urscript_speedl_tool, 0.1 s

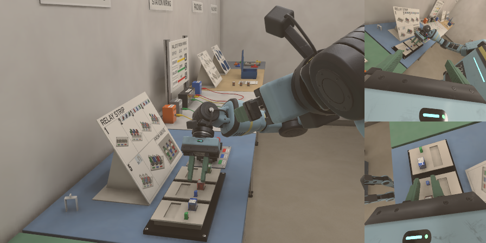R 30 449 957, -18 73 -66, -97 0 26, 28. L 137 117 506, -11 34 93, 93 -29 21, 110. Base. Camera 542, -1 28 96, 100 3 0

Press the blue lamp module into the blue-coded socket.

speedl(in_tool([-0.014, 0.003, 0.039, 0.02, 0.01, -0.04]), a=5) # right
rq_move(190) # right
speedl(in_tool([0.000, 0.000, 0.000, 0.00, 0.00, 0.00]), a=5) # left
rq_move(0) # left
set_base([0.000, 0.000, 0.00])
